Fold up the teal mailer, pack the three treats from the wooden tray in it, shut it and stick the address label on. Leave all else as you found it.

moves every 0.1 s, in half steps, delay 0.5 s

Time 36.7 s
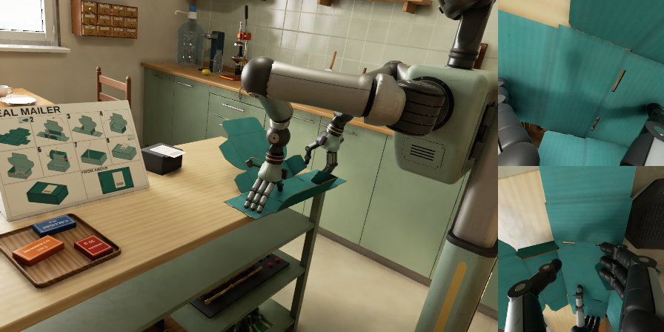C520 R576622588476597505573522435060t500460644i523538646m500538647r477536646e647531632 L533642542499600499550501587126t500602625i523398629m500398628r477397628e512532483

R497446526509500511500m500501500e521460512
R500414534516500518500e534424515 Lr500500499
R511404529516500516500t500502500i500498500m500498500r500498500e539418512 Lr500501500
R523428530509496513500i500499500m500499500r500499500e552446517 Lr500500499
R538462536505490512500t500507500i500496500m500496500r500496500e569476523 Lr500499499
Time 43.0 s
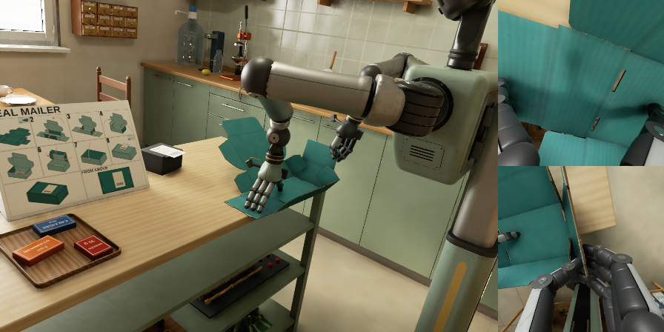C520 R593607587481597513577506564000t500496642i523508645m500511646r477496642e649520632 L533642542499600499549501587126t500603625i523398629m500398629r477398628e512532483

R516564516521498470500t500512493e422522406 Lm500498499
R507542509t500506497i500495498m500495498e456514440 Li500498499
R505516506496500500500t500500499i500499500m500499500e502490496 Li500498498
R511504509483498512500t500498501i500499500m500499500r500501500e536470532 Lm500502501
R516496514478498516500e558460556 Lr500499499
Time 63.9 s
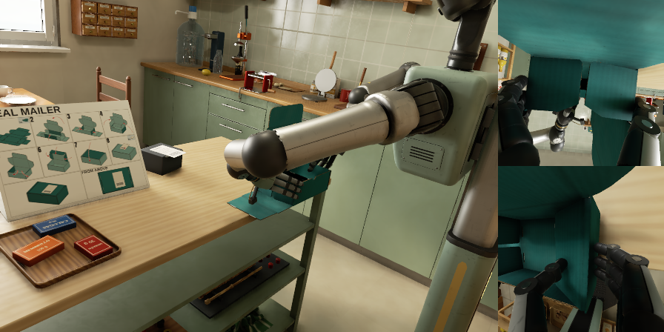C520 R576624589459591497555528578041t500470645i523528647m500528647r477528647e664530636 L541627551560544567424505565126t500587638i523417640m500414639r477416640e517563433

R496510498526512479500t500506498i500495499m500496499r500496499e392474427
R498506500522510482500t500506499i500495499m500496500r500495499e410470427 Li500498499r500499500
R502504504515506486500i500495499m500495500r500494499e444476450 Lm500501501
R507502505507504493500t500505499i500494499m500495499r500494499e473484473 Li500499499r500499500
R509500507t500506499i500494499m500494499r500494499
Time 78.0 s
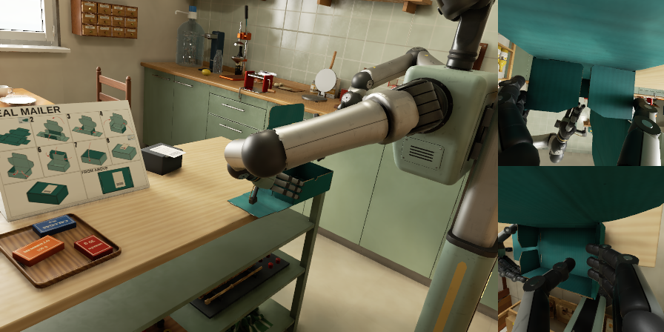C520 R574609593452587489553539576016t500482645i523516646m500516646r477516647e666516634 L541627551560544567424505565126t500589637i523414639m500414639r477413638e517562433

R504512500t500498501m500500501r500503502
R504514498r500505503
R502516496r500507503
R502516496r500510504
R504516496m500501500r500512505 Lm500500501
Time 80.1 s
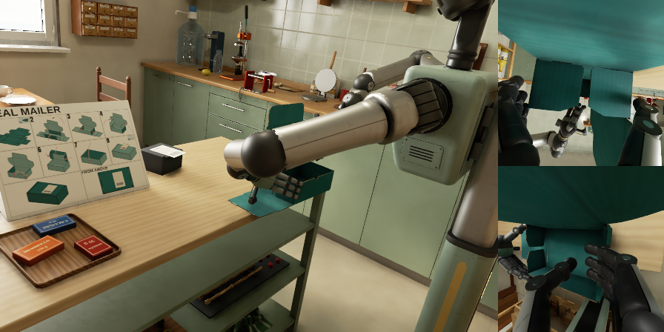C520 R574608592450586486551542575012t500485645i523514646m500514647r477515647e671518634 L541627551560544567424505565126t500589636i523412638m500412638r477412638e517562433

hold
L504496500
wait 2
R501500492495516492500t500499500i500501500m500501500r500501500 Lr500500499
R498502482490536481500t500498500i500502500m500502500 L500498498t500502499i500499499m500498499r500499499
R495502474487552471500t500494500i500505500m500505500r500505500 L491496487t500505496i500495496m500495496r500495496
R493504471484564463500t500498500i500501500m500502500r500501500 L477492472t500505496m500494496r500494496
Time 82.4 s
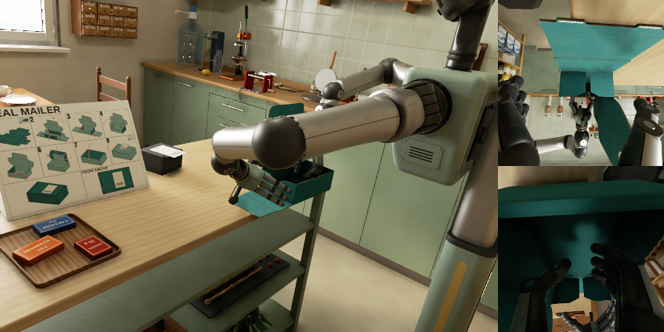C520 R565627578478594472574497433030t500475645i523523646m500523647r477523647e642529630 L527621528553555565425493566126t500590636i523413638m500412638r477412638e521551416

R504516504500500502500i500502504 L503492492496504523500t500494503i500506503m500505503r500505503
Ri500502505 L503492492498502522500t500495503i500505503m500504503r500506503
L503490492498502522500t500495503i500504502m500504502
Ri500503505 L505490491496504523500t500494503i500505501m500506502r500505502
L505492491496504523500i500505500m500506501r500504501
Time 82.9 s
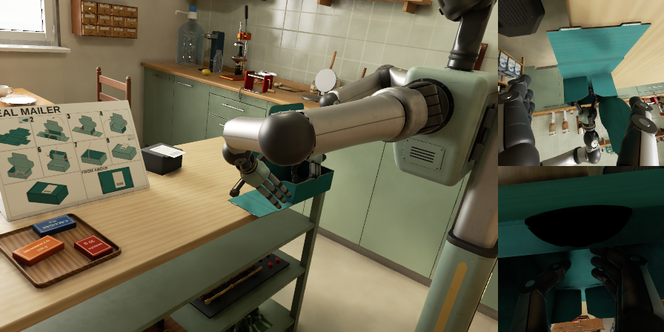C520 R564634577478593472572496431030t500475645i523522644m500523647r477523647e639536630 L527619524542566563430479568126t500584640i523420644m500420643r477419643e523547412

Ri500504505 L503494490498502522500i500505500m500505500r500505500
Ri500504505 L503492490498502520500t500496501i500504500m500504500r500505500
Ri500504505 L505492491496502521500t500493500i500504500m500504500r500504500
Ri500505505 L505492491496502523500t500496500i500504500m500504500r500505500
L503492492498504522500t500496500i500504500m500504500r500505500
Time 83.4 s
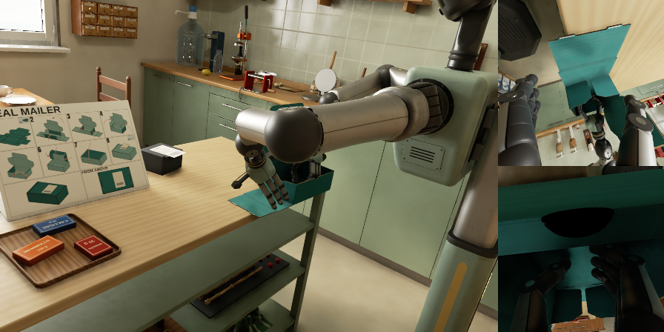C520 R564634577479593472572495431030t500475645i523521645m500523647r477523647e639536630 L528618521528575560438466571126t500577644i523428647m500427647r477427646e525544408

Ri500506504 L503492490498504522500t500497500i500504500m500504500r500504500
L503492490496502523500t500496500i500504500m500504500r500504500
Ri500507504 L505494491496502523500t500495500i500504500m500504500r500504500
L505494491498502522500i500504500m500504500r500504500
L505494491498504520500t500495500i500504500m500504500r500504500
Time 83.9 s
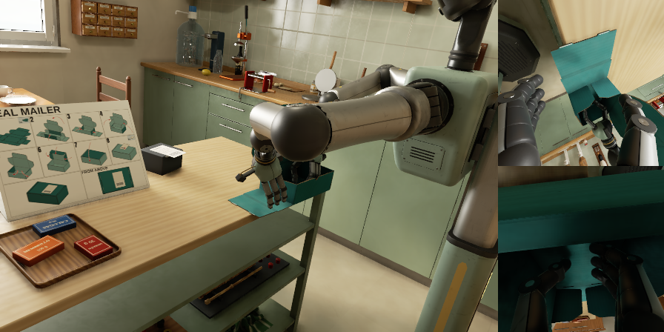C520 R564633577479594472572495431030t500475645i523521647m500523647r477523647e639535630 L528616518514580558448456573117t500570645i523436647m500435647r477435647e528541405

Ri500507503 L505492489498506518500t500495500i500504500m500504500r500504500
L503494490498508516500t500495500i500504500m500504500r500504500
Ri500508503 L501496490499510512500t500493500i500504500m500504500r500504500
L501500488503510508500t500496500i500504500m500504500r500505500
L501506486509512507500t500494500i500504500m500504500r500505500
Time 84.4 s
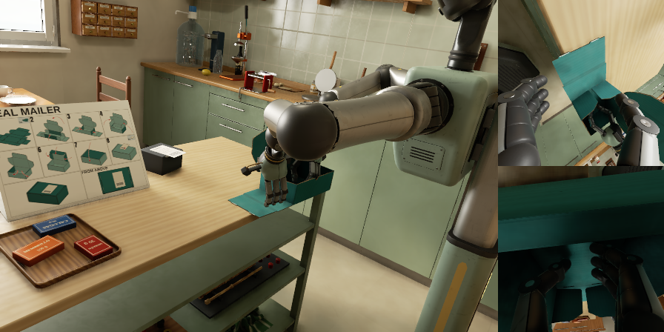C520 R564633577479594472572495431030t500475645i523522647m500523647r477523647e639535630 L528615516499583556458449575106t500564645i523441647m500441647r477441647e530540402

L502510484511512509500t500496500i500505500m500504500r500505500
Ri500507504 L502514482513508513500t500494500i500505500m500504500r500505500
L502518482515506512500t500492500i500505500m500504500r500505500
L500520480515508508500t500491500i500505500m500504500r500505500
Ri500508504 L498522478515512507500t500492499i500505500m500504500r500505500
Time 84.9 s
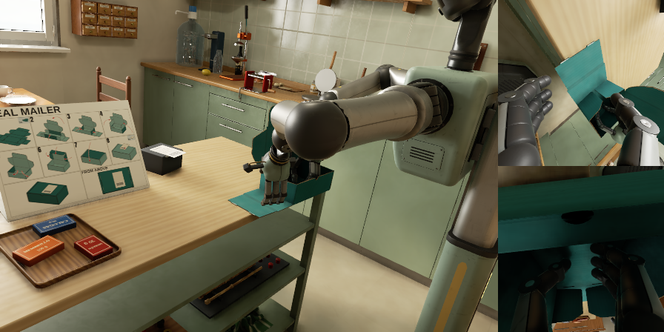C520 R564634577479594472572495431030t500475645i523523646m500523647r477523647e639535630 L528614512493582557473443578092t500557646i523447647m500447647r477447647e533538399

L498520480517514504500t500493499i500505500m500504500r500505500
L496520480516514502500t500494500i500505500m500504500r500505500
L498522480516516500500t500495500i500505500m500504500r500505500
Ri500509505 L498522480516516500500t500498500i500505500m500506500r500505500
L498522480516516502500t500496500i500505500r500505500
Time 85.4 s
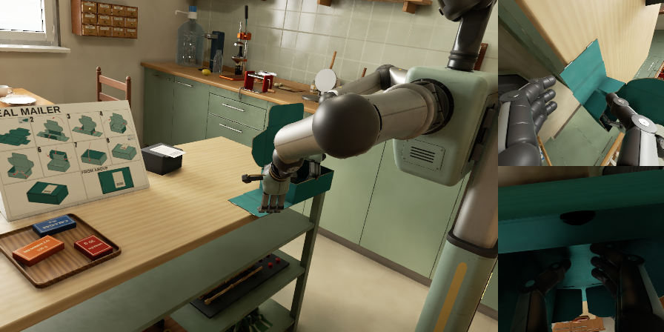C520 R564634577479593472572496431030t500475645i523522646m500523647r477523647e639535630 L528618507491573568485432571077t500547646i523454647m500453647r477455647e542533390

R506520501 L498520480516516502500t500495500i500505500m500506500r500505500
L498522480516516500500i500505500m500505500r500505500
L496522482516514500500t500495500i500505500m500505500r500505500
Ri500509504 L497522488514512501500t500495500i500505500m500505500r500505500
L499524494510510501500t500495500i500505500m500505500r500505500
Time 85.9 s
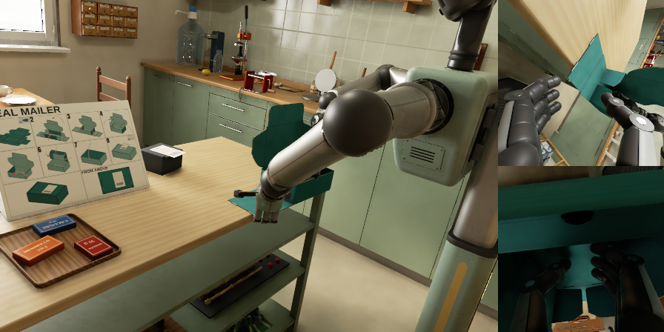C520 R564633577479594472572496431030t500475645i523523646m500523647r477523647e639535630 L527624501500562579496421561064t500541645i523462647m500459647r477462647e545531388

L502526500508508501500t500495500i500505500m500505500r500505500
Ri500509504 L503526508506506501500t500495500i500505500m500506500r500505500
L505528514t500495500i500505500m500506500r500505500
L506530517t500494500i500505500m500506500r500505500
Ri500509504 L506526515t500494500i500505500m500506500r500505500
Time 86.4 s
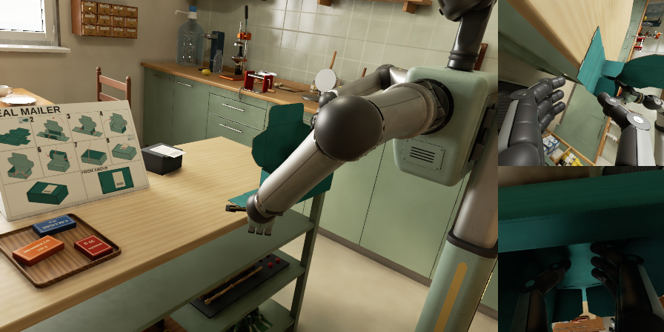C520 R564633577479594472572496431030t500475645i523523647m500523647r477523647e639535630 L526630497510550586504413550050t500535645i523469647m500466647r477469647e543534390

L503518514t500494500i500504500m500506500r500504500
L503508508t500495499i500503499m500503499r500503499
Lt500490497i500506499m500506499r500506499
Lt500498500i500501500m500501500r500501500
Lt500495499i500502500m500503500r500502500
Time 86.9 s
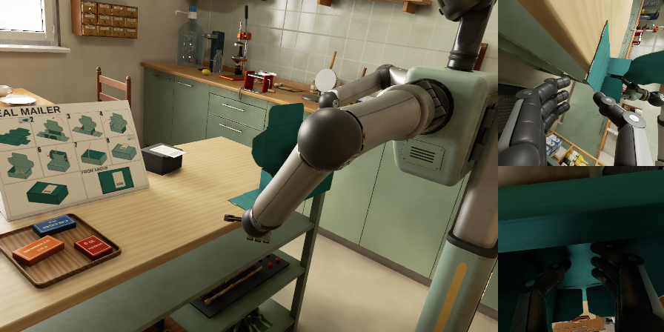C520 R564633577479593472572496431030t500475645i523523647m500523647r477523647e639535630 L527638499513547587507412546035t500527645i523476647m500474647r477476647e538540394

Lt500503501i500498500m500499500r500498500
Lm500499500
Ri500509503 L500500502
L500500504
hold
Ri500509504
hold
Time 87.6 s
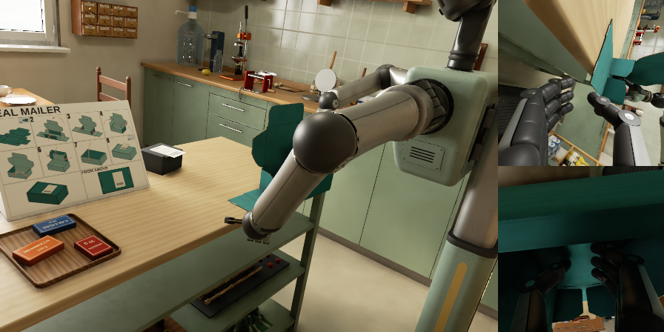C520 R564633577479593472572496431030t500475645i523523647m500523647r477523647e639535630 L527640500513547587507412546020t500519644i523481646m500481646r477481646e537542395

hold
L503500526
L503502550
L504504562
L506504556t500499500i500501500m500501500r500501500
L506496534498500502500i500499500m500501500r500499500
L503488512496502504500t500495499i500502500m500503500r500502500
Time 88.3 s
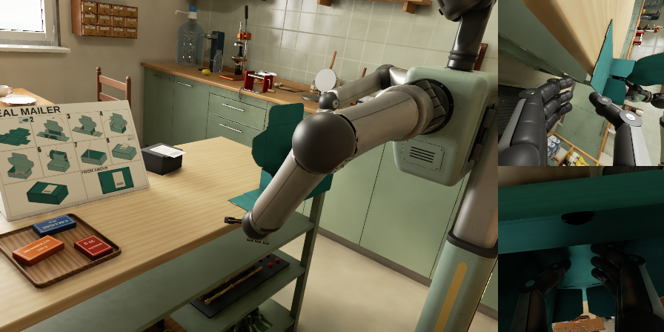C520 R564634577479593472572496431030t500475645i523523646m500523647r477523647e639535630 L527640501513547587507412546024t500522645i523479646m500480646r477479646e536542396

L500486502494504505500t500499500i500500501m500501500r500500501
L502486502494506505500t500497500i500504500m500504500r500504500
Ri500509505 L502486502496506502500t500497500i500504500m500505500r500504500
L502486502496504502500t500496501i500505500r500505500
L500486502496504504500t500496500i500505500m500505500r500505500
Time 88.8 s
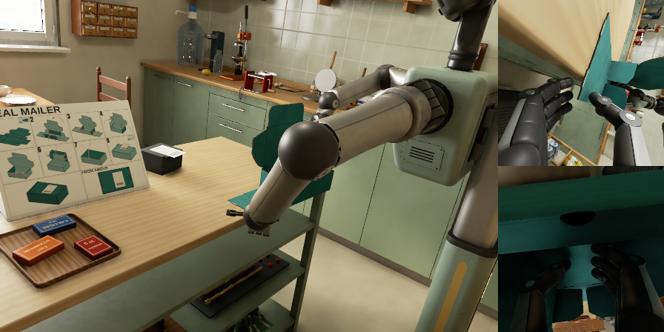C520 R564634577479593472572495431030t500475645i523524646m500523647r477523647e639535630 L528641513513547587507412547024t500522645i523480646m500480646r477480646e532548401

L502484504493506507500t500496500i500505500m500505500r500505500
L507472509485506512500t500495500i500505500m500505500r500505500
L514458517474506521500i500505500m500501500r500505500
L521438524461508530500t500496500i500505500r500505500
L527426531452512537500t500495500i500505500m500499499r500505500e467492534
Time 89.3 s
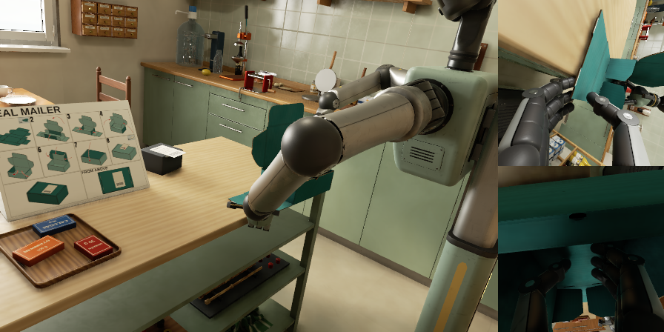C520 R564633577479593472572496431030t500475645i523523647m500523647r477523647e639535630 L528637514515551585512414550015t500517645i523483646m500485647r477484646e533545400

L534428537451514535500i500501499r500505500e436498577
Ri500510504 L535436545453514533500t500495500i500500499r500504500e409504630
L537446546455512529500t500497498i500504498m500503499r500501499e399498673
L539450550458512522500t500491495i500509497m500507498r500504497e410472700
Re506516503 L540456552462512520500t500485491i500512496m500511496r500507496e438436716
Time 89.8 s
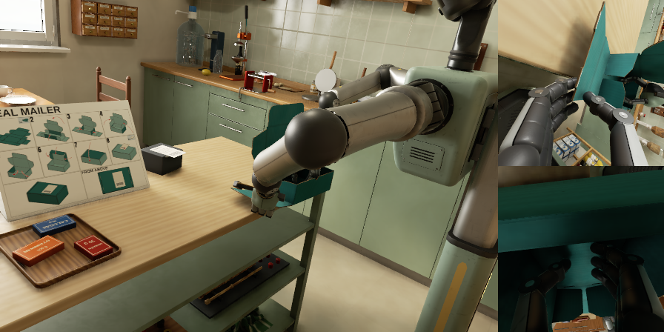C520 R564633577479594472572496431030t500475645i523523647m500523647r477523647e639535630 L531628517510568572528428564006t500512645i523489647m500488647r477491647e533541399

L542468552462508520500t500483490i500512495m500512496r500508496e469414718
Ri500509503 L544478552462504522500i500512495e503404723
L545486550464504522500i500513495e538396707
L541494544460504522500e569396696
L532504537456504525500e593412679
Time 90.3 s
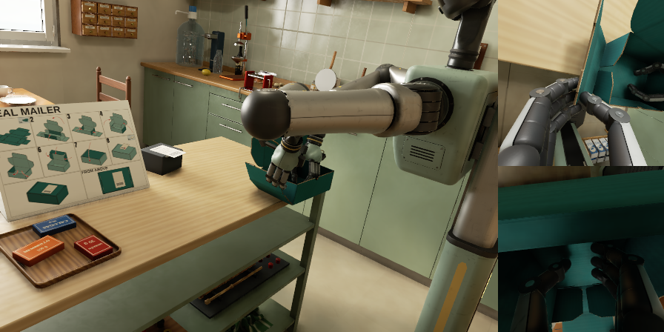C520 R564633577479594472572495431030t500475645i523524647m500523647r477523647e639535630 L540613526495592539552469580000t500506643i523491646m500488646r477496645e513539433

L516522518454504525500t500485492e605434656
L489546489452502525500e604460628
L475562476456500523500e596492609
L484562484466500522500e586518596
L493544493481502512500t500492496i500507498m500506498e563514562
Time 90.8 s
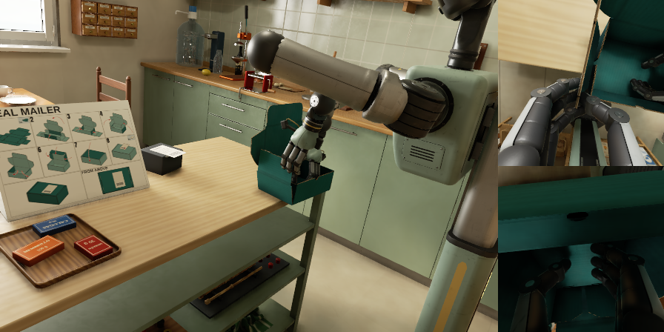C520 R564633577478593472572496431030t500475645i523523646m500523647r477523647e639535630 L550607538477597507559508581000t500504643i523492646m500489646r477504642e516514487

L495518494498502498500t500500499i500501500m500501500e519490510
Ri500509504 L491496491511500489500t500500499i500499500m500499500e480464466
L486486485518500482500t500500499r500499500e464448439
L486484483522500478500i500501499m500501499e451448421
L486482485522500476500m500501499e442462408
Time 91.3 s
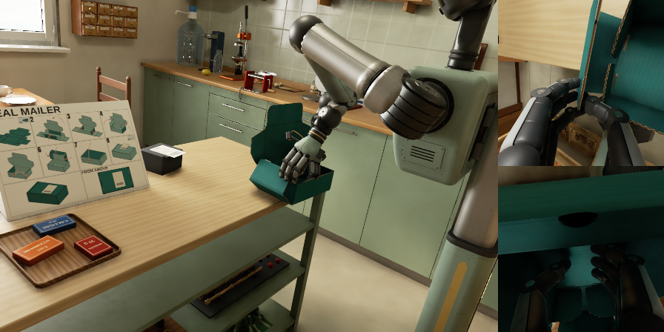C520 R564633577478593471572496431030t500475645i523523646m500523647r477523647e639535630 L548617536454584472552551568000t500504643i523492646m500489646r477504642e542505521

L488484485522500476500t500503500i500498499m500498499r500496500e439476400
L488484485522502478500t500509501i500494500m500493500r500488503
L491486489518502480500t500506501i500497500m500496500r500492502
Ri500509505 L493490491514500482500t500508501i500495500m500495500r500489503e455510418
L495476492509500489500i500498500m500498500r500492502e469506433
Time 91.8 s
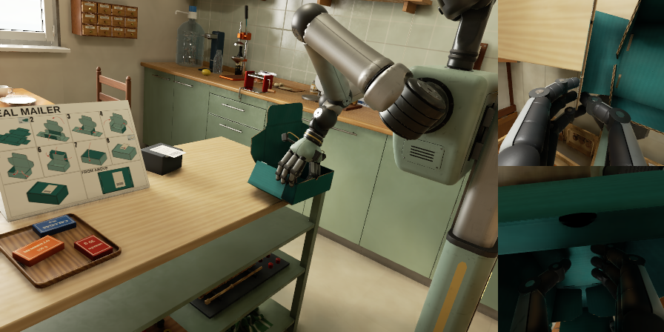C520 R564633577478593471572496431030t500475645i523523646m500523647r477523647e639535630 L545617533462590481557539572001t500506643i523489647m500487647r477503642e539496512

L499452490504500496500t500507501i500496500m500495500r500489502e492482447
L483438490510504497500i500498500m500497501e495472418
L450440487525508493500t500507501i500495500m500494500r500491501e479494355
L426456484539512488500t500509500i500493500m500492500r500491501e474524312
L420482482543514485500t500510500i500491500m500491500r500490501e480558309
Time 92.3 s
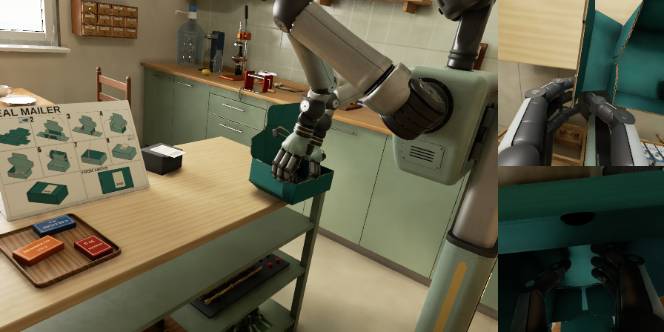C520 R564633577478593471572496431030t500475645i523523646m500523647r477523647e639535630 L543613530480598498562514577013t500513644i523485647m500482646r477493644e525493487

L420498486543516485500t500508500m500494500
Ri500510503 L426514482542516481500m500498500r500495500
L436540466539516474500m500501500
L445562453537516468500m500502500
L464572466533514470500e519598436
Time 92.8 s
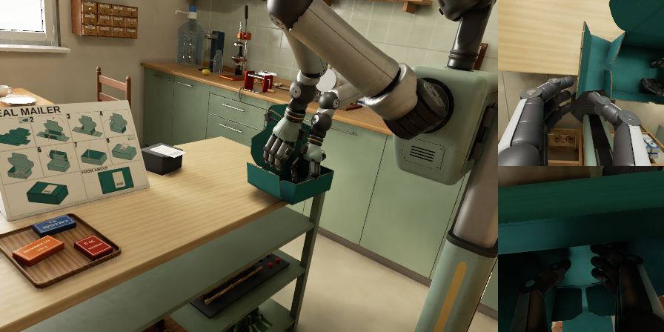C520 R564633577478593471572496431030t500475645i523523647m500523647r477523647e639535630 L533599528488598517567496574029t500522645i523479647m500475646r477480646e521491455

Ri500510504 L485572488526510479500e504566479
L498550498515506488500e498534498
L502518504e498516500
Le498504502
L502498502500500500500
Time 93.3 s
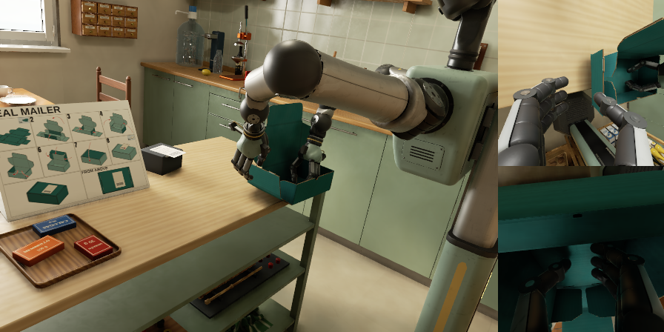C520 R564633577478593472572496431030t500475645i523523646m500523647r477523647e639535630 L516604523509586550571459557041t500529645i523472647m500470647r477472647e523520414

L502498500
hold
L507510509502502498500
L514524521505504493500e486514520
L521538530509506491500e483528530
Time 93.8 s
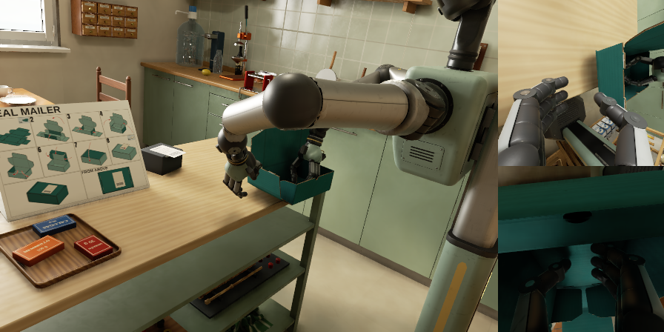C520 R564633577479593472572496431030t500475645i523523646m500523647r477523647e639535630 L513617520524575562568441545040t500529645i523472647m500472647r477472647e523530411

L526546537511506489500e480534536
L535532545509504491500e479530534
L545508550506502497500e483514530
L556474558500498502500
L565450566495496507500
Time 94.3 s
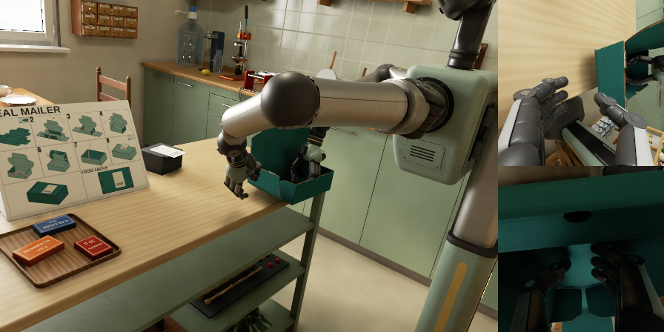C520 R564633577478593472572496431030t500475645i523523646m500523647r477523647e639535630 L514619522527573563567439542040t500529645i523472647m500472647r477472647e522531413

L576456576491496509500
L581476584491496509500
L571504567485494514500
L552526537478492520500
Ri500510505 L532534519467486532500e481466627
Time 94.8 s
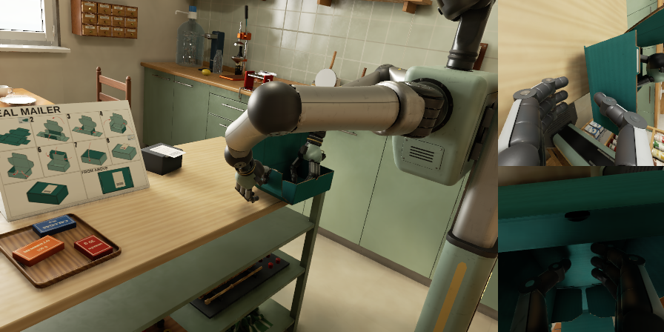C520 R564633577479594472572496431030t500475645i523523646m500523647r477523647e639535630 L525623534533567566564433537040t500529645i523472647m500472647r477472647e517536421

L518534514456480543500e490464670
L508532515456480545500t500501501e505476682
L503534514462482538500e525480678
L501536508471486527500e530490638
Ri500510504 L498536502480490520500i500501500m500501500r500501500
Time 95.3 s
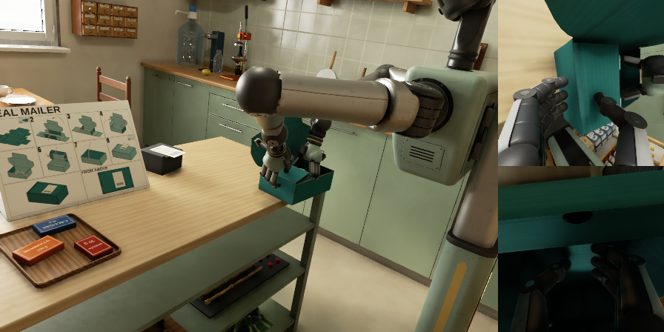C520 R564633577479593472572496431030t500475645i523523646m500523647r477523647e639535630 L543620551521579558569446548040t500529645i523472647m500472647r477472647e510532442

L500530502480490518500t500497499
L502520504476490521500t500493498i500503499m500503499r500503499
L503510506476490523500e557486605
L500506502480490520500t500494499i500503500m500502500e562478594
Ri500510503 L498504498486494516500i500503500m500503500r500503500
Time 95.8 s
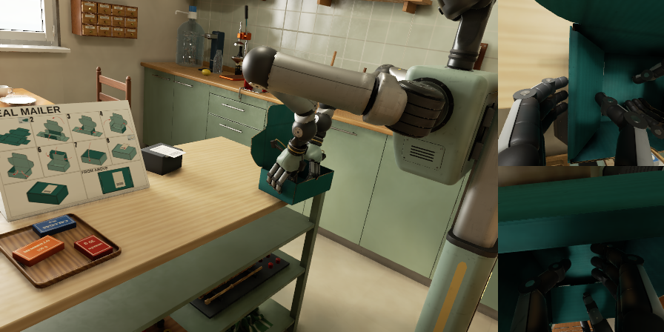C520 R564633577478593471572496431030t500475645i523523647m500523647r477523647e639535630 L545629554487594531571487569042t500531645i523472647m500472647r477472647e513526483

L496502496493496509500t500496500i500504500m500504500r500504500
L493502495498498502500t500495499i500505499
L493500493502500498500t500493498m500504499r500504499
L495500492504502496500t500492498i500504499m500504499r500504499
L495500492506504495500t500496499i500501500m500501500r500501500
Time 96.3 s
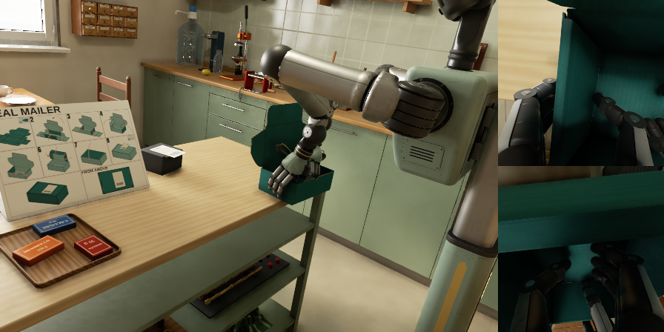C520 R564633577478593471572496431030t500475645i523523647m500523647r477523647e639535630 L545635554466594508564516575035t500526644i523474646m500474646r477474646e525524509

L493498491506504495500t500495499
L493498491505504493500t500494499i500501500m500501500r500501500
Ri500509504 L491498489507504493500t500495499m500501500r500501500
L491498487509504491500
L491498489507504491500
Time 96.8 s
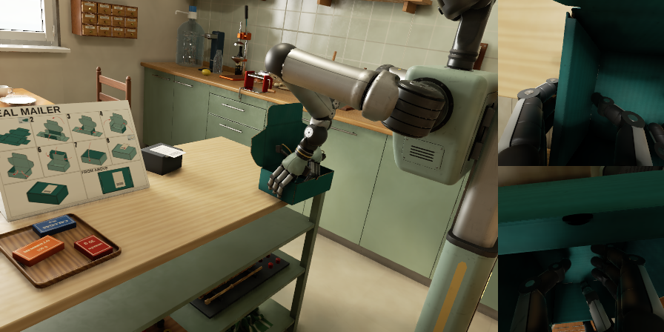C520 R564633577478593471572496431030t500475645i523524646m500523647r477523647e639535630 L544635553465593507563519575028t500524644i523479646m500479646r477478645e526523510

hold
L495500492502500498500
Ri500509504 Lt500490498
Lt500489497i500501500
R500500498500500500500 L500500498500500500500t500488497m500501500r500501500
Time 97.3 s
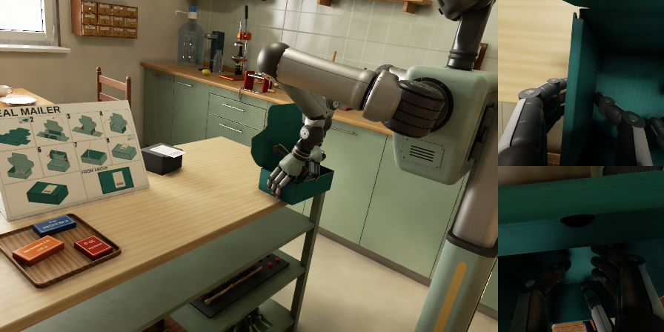C520 R564633577478593471572496431030t500475645i523524646m500523647r477523647e639535630 L543635552471595514566509574030t500528645i523480646m500479646r477479646e520523501

Lt500487497i500501500
Lt500488497i500502500m500502500r500502500
Ri500503501 Lt500490497i500504499m500504499r500504499
Ri500501500 Lt500490497i500505499m500505499r500505499
R506506497i500501500 Lt500489497i500506499m500505499r500506499
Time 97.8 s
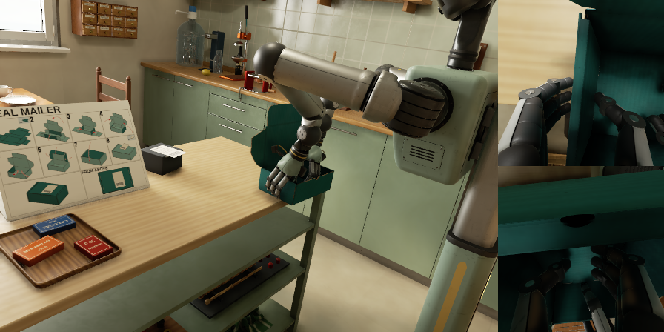C520 R564633577478593471572496431030t500475645i523523646m500523647r477523647e639535630 L543635552473595517567506574031t500529645i523480646m500480646r477479646e519523498

R510516497502498502500i500499500 L499498494504502498500t500488496i500506498m500506498
R514526499504498504500i500499500 L497496490507504493500t500487495i500506498r500506498
R512528501i500499500 L495496490513508489500t500486495i500506498m500506498r500507498
R510526503i500499501 L495498490516510484500t500484495m500505499
Ri500499501 L495498492520510480500t500483494i500506499m500505499
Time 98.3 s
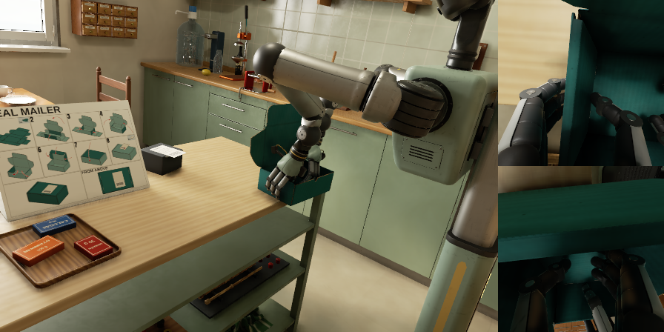C520 R563633577478593471572495431030t500475645i523528649m500523647r477523647e639535630 L542635552473595517567506574024t500522644i523481646m500480646r477480646e519523498

Ri500498502 L495496492522510478500t500482494
R511524505502498502500t500501500 L495496492522510478500t500481493i500506499m500505499r500506499
Rt500503499i500500501m500499499r500498499 L495494492522510480500t500480492i500507498m500506498r500507498
Rt500506498i500498500m500497499r500497499 L497494494515508486500t500479492i500507498r500507498
Rt500507498m500497499r500496499 Lt500479491i500508497m500507498r500508497
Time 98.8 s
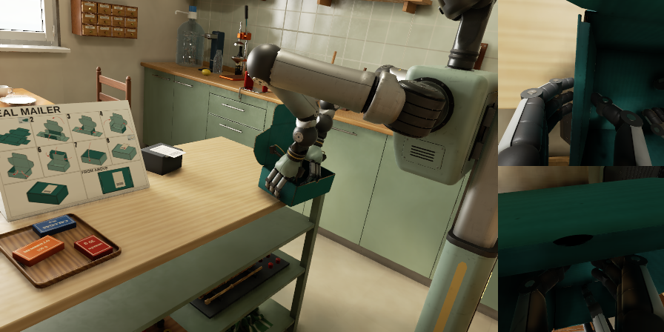C520 R564634576477593472572497431030t500475645i523526646m500523647r477523647e639536630 L542634551482595526571494571022t500523645i523483645m500483645r477483645e514524486

Rt500507499i500496501m500497500 Lt500479491i500509497m500508498r500509497
Rt500505499 Lt500479491i500509497m500508498r500509497
Lm500508498r500509497
Lr500509497
Rt500499501m500501500r500501500
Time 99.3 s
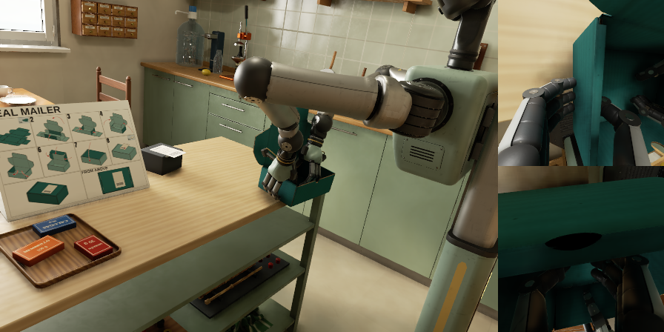C520 R564634576477593472572496431028t500476644i523526645m500522646r477522646e640536630 L542633550501590543573470562018t500520645i523485645m500484645r477484645e509530462

Rt500497501i500498502
Rt500496501m500502500r500502500
Rt500495501i500499502
R509518507t500495502m500502501r500502501
R507506509t500495502
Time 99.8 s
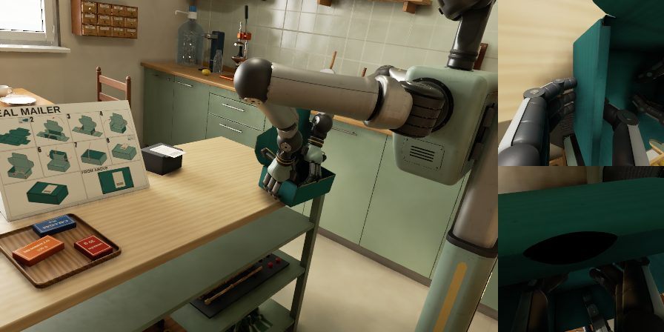C520 R564634576478593471572496431019t500483643i523525644m500519646r477519646e640536630 L542633550501590544573469561014t500517644i523486645m500486645r477485645e509530461

R503494512t500495502i500500502 L500496500
R497492512
R491494511
R493500507t500497501i500497501m500501500r500501500 Lt500488495i500506499m500505499r500506498
R498506502i500496501 Li500505499
